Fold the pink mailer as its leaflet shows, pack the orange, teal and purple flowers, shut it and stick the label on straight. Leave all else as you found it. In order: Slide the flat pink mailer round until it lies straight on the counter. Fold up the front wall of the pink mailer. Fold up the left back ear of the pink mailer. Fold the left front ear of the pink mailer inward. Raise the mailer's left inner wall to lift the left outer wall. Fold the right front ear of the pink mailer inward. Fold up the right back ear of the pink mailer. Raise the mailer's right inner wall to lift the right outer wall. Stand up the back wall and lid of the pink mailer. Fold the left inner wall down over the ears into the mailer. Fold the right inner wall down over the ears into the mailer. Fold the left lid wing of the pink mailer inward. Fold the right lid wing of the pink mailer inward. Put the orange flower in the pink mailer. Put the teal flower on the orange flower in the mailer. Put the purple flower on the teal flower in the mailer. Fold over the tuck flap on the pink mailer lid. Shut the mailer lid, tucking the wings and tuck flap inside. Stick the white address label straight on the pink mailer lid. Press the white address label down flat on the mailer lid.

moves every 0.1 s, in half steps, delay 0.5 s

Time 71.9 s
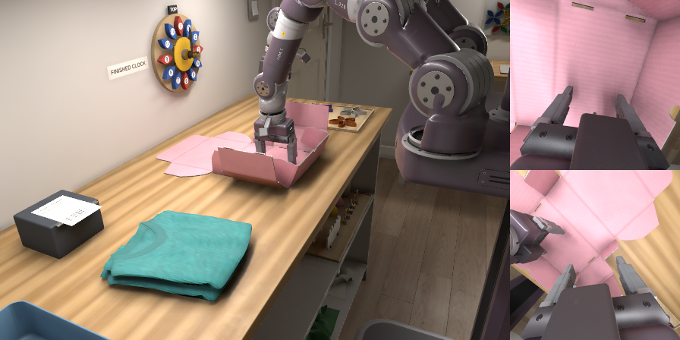C526 R508589546487599492446500584086e569488529 L511617510507599513589500454085e534504473

L501520497
L503520496
hold
hold
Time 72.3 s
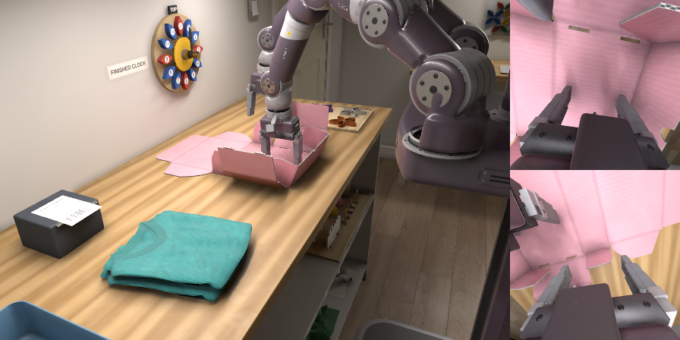C526 R504601551491600503414491551094e561498529 L515619516506599512589500454085e537505477

L503520496
R499504498
R502526499500500496500
R504548498498500492500
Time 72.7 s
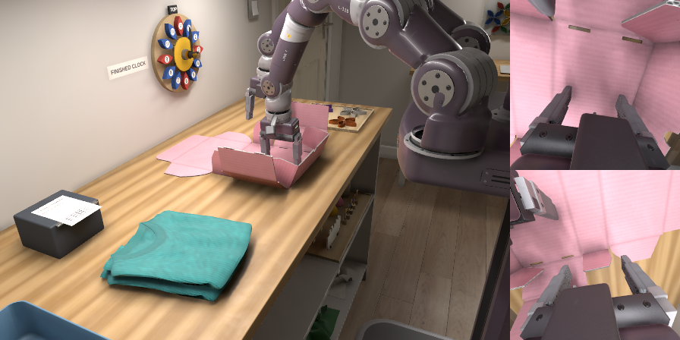C526 R504603551490599504412489546094e559500530 L514619516506599512589501454084e536507477

R504546498495500489500
R504532498495500489500
R509518495
R512506492499500498500
